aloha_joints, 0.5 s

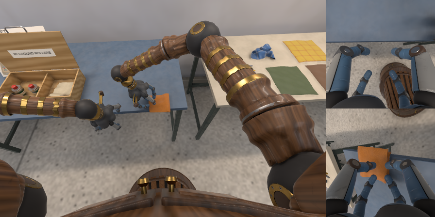R joints -5 89 -124 78 93 -84 38, 620 44 42, 0 -47 -88, 71 62 -33, 42, tips 0 -31 179, 31 0 179, 0 31 179, -31 0 179. L joints 62 92 -130 138 -143 62 48, 499 276 59, 34 0 -94, 66 -71 24, 90, tips 0 55 179, 55 0 179, 0 -55 179, -55 0 179. Torso joints 367. Base. Camera 105 -1 796, 51 -4 -86, -7 -100 0
[1.089, 1.607, -2.270, 2.407, -2.503, 1.082, 0.832, 0.46, 0.000, 0.055, 0.179, 0.055, 0.000, 0.179, 0.000, -0.055, 0.179, -0.055, 0.000, 0.179, -0.095, 1.558, -2.162, 1.357, 1.622, -1.471, 0.668, 0.22, 0.000, -0.031, 0.179, 0.031, 0.000, 0.179, 0.000, 0.031, 0.179, -0.031, 0.000, 0.179, 0.367, 0.000, 0.000, 0.000]

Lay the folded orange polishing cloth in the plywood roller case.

[1.088, 1.606, -2.271, 2.407, -2.504, 1.082, 0.832, 0.46, 0.000, 0.054, 0.179, 0.055, 0.000, 0.179, 0.000, -0.055, 0.179, -0.055, 0.000, 0.179, -0.102, 1.618, -2.132, 1.380, 1.669, -1.512, 0.667, 0.28, 0.000, -0.037, 0.179, 0.037, 0.000, 0.179, 0.000, 0.037, 0.179, -0.037, 0.000, 0.179, 0.368, 0.000, 0.000, 0.000]
